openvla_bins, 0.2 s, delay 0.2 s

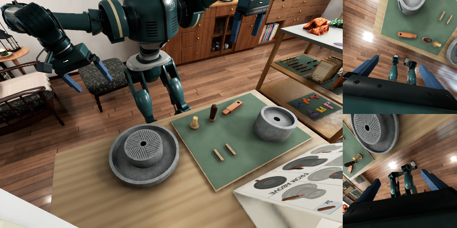R -268 -107 548, 30 58 76, -95 28 16, 110. L 277 -298 605, 1 71 70, -84 39 -38, 110. Base. Camera 535, -2 -71 -70

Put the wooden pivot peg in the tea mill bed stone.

146 134 136 131 125 118 255 128 128 128 128 128 128 255 128 128 128
